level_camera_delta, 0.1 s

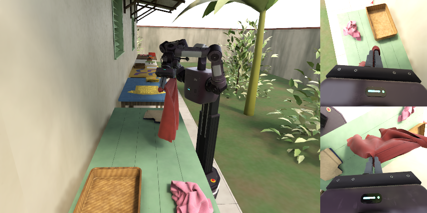R 112 314 1498, -12 93 -36, -28 -38 -88, 5. L 20 316 1206, -19 79 -58, -95 0 30, 4. Base. Camera 1625, 1 35 94, 100 -3 0

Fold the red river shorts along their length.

R500500500500500500499 L500500499499500500497 B500500500
